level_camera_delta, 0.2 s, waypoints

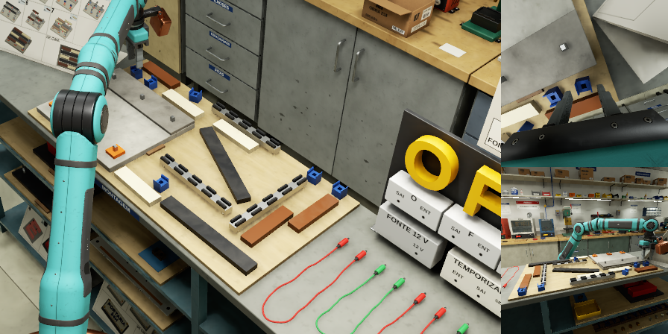R -296 1185 1829, 0 100 0, -55 0 84, 46. Camera 2119, 3 66 75, 100 -5 0

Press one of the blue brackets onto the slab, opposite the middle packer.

R500512500501499499500
